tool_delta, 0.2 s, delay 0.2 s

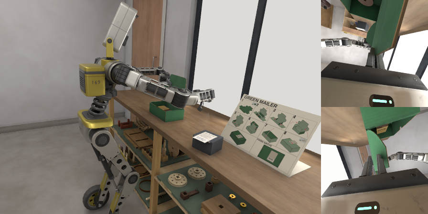R 212 357 1377, -50 35 80, -85 -3 -52, 14. L 105 306 1588, 46 34 -82, 86 4 51, 2. Base. Camera 1330, 2 30 95, 100 -6 0

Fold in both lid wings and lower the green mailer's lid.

R487499535499499500538 L500502501498500500498 B500500500
